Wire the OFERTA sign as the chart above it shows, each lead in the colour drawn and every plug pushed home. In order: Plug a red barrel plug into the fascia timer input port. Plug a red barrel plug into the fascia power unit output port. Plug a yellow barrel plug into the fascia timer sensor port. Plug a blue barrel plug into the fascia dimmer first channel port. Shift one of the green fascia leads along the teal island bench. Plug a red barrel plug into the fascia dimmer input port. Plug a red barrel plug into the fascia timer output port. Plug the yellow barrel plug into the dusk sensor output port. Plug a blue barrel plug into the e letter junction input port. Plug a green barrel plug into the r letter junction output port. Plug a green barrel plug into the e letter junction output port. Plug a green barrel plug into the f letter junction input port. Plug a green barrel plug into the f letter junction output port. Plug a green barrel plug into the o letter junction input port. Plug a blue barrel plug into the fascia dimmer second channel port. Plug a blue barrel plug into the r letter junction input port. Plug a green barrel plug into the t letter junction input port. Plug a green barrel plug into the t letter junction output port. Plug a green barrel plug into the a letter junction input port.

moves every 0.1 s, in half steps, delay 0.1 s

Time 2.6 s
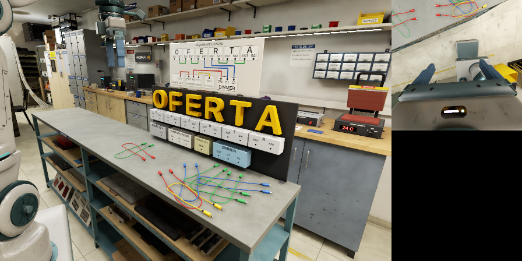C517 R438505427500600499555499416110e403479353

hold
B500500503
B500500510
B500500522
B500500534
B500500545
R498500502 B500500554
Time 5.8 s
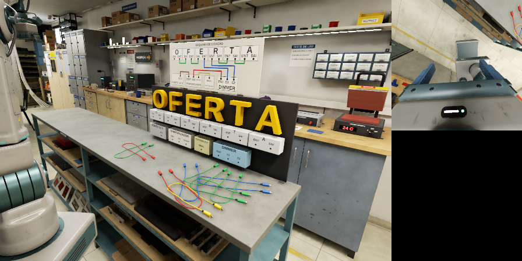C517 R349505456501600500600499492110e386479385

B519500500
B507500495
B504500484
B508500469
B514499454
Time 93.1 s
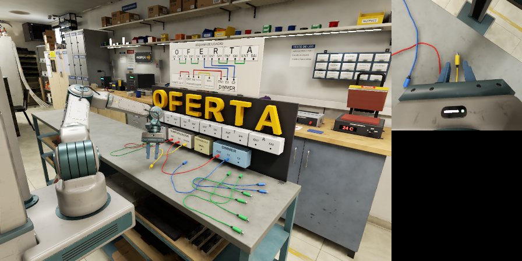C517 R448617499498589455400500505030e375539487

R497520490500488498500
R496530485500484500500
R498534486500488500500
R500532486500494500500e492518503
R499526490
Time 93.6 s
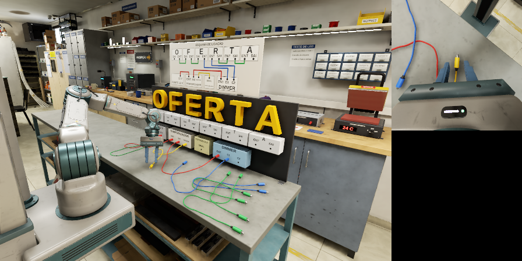C517 R448623496502589455400501496035e372541486

R501516494500498500500
R500506498
hold
hold
R500500500500500500491
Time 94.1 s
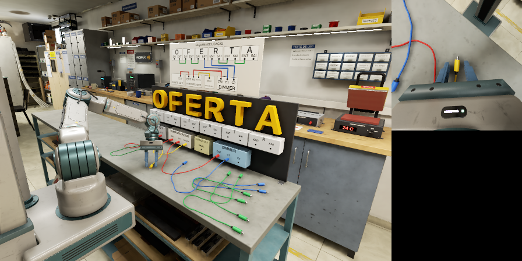C517 R448626495503589455400501495035e371542487

hold
hold
hold
R500500498500500500474
hold
R500500500
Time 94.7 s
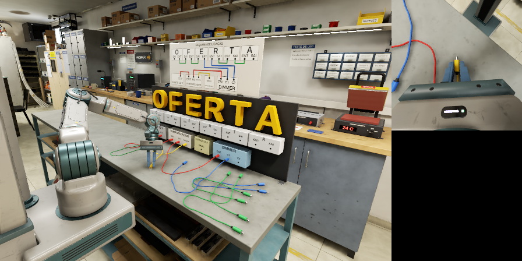C517 R448626495503589455400501495012e371542487

hold
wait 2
R504480503
R511458506500498500500
R528436514500490500500
R545426522500480500500
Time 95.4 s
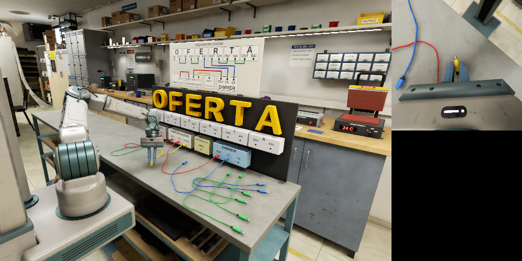C517 R450619497504589455400501492012e373539486

R566426531500464500500
R580432533500450500500e536472501
R580436533500440500500e531470496
R571434530500436500500e522460487
R555426524500434500500
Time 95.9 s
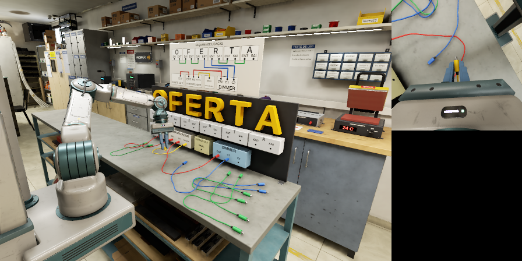C517 R468601505521589460412499452012e381530485

R546420518500434500500
R536414515500434498500
R532412514500436498500
R532412514500436500500
R540418516500436500500
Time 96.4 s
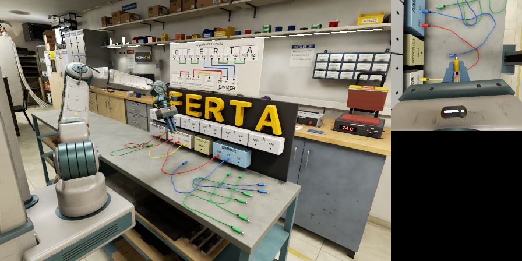C517 R477580509539589478453499412012e383512473

R558438520500434500500
R571464524500434500500
R573508526500434500500e565464479
R562548523500436500500
R540576516500436500500
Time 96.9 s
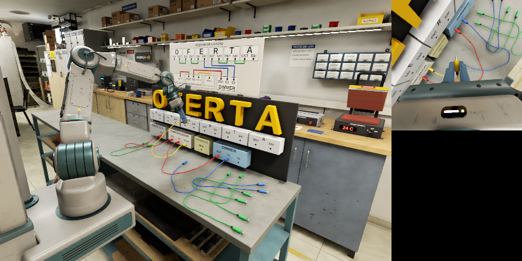C517 R493576514544590502508498400012e397501465

R526588514502434500500
R515594510502434502500
R509598509502436502500
R505604511500440500500
R508606513500446500500
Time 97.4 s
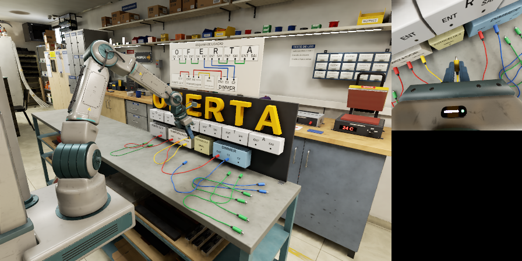C517 R498599518536590525560498420012e418496460

R515596522500462500500
R524580530502478502500
R526554534502490502500
R525532528
R514514518
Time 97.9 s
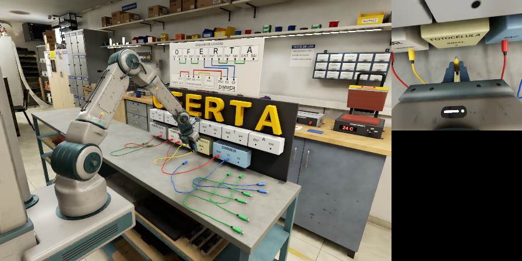C517 R503616524529590532574499433012e435504464

R505506507500500500500
hold
hold
R508500503
R517498510
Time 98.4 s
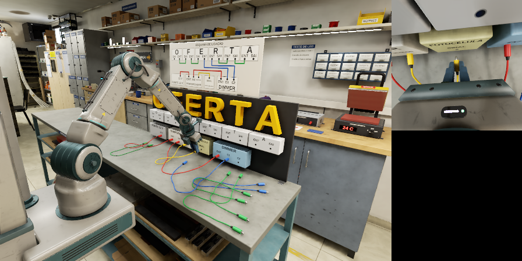C517 R504617526530590532574499433012e436505465

R518500513
R515500512
R513500512
R514498514
R516500518500498500500
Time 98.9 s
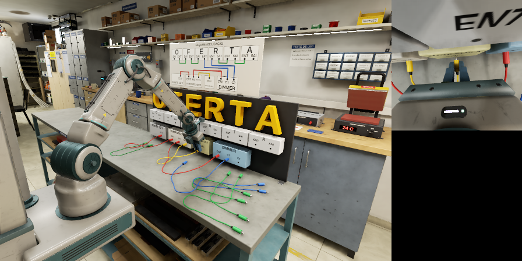C517 R508617528529591531574499433012e438507467

R517500521
R518500519
R510500514
R503500505
R498500498
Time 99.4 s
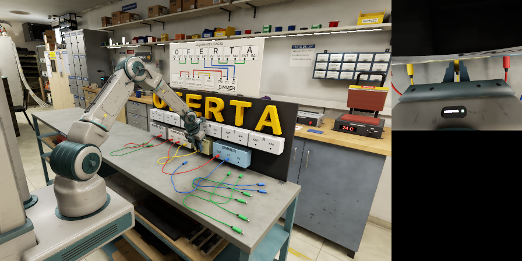C517 R509617529528591530575499433012e438509468

R496500497
hold
hold
R496500497500500500519
hold
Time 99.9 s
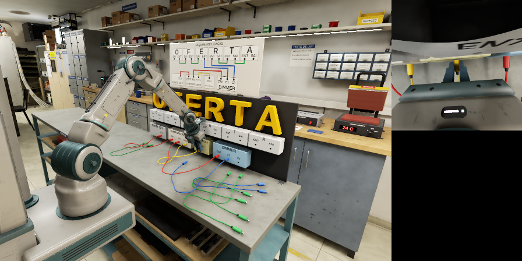C517 R509617529529590532574499433019e439508467

hold
hold
R498492498
R493478491
R484460482500496500500e477472479
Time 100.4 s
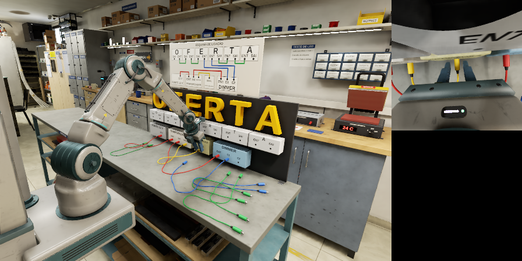C517 R508615529529590532574499433031e437507466

R474446468500492500500
R458452452500488500500
R444470434500484500500
R436488423500480502500
R434496418500480502500
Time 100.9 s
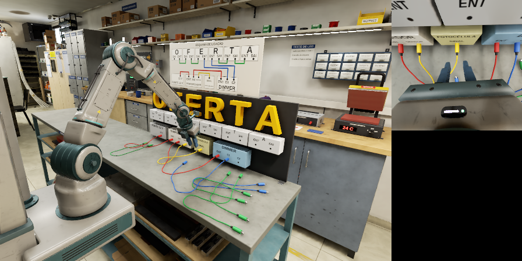C517 R497606516525590535582499442031e433494451

R440504425500482500500
R450518441500486500500
R468530465
R489534488
R500528502
